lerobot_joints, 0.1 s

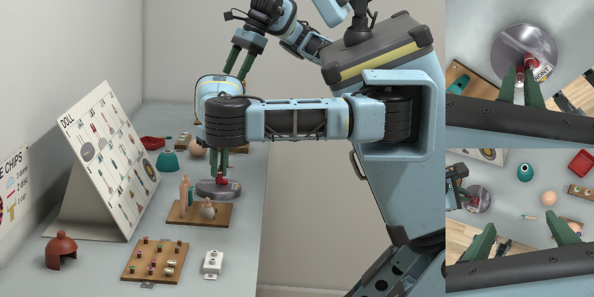R joints 123 61 -62 130 -82 95 -140, 421 -225 273, 37 21 -90, 50 -86 1, 80. L joints 114 16 -91 103 -93 89 -154, 433 8 61, 0 0 -100, -88 -48 0, 15. Torso joints 409. Base. Camera 275 1758 657, 8 -95 -29, -99 -10 4
{"right_j1.pos": 123.1, "right_j2.pos": 60.5, "right_j3.pos": -61.8, "right_j4.pos": 129.5, "right_j5.pos": -82.2, "right_j6.pos": 94.9, "right_j7.pos": -139.5, "right_grip.pos": 73, "left_j1.pos": 113.5, "left_j2.pos": 15.8, "left_j3.pos": -90.7, "left_j4.pos": 103.3, "left_j5.pos": -92.9, "left_j6.pos": 89.1, "left_j7.pos": -153.5, "left_grip.pos": 13, "t1.pos": 409.5, "forward.pos": 0.0, "left.pos": 0.0, "turn_left.pos": 0.0}

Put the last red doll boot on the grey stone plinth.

{"right_j1.pos": 123.1, "right_j2.pos": 60.5, "right_j3.pos": -61.8, "right_j4.pos": 129.5, "right_j5.pos": -82.2, "right_j6.pos": 94.9, "right_j7.pos": -139.5, "right_grip.pos": 73, "left_j1.pos": 112.5, "left_j2.pos": 15.8, "left_j3.pos": -91.5, "left_j4.pos": 103.2, "left_j5.pos": -94.1, "left_j6.pos": 88.3, "left_j7.pos": -153.6, "left_grip.pos": 0, "t1.pos": 409.5, "forward.pos": -0.1, "left.pos": 0.0, "turn_left.pos": 0.0}
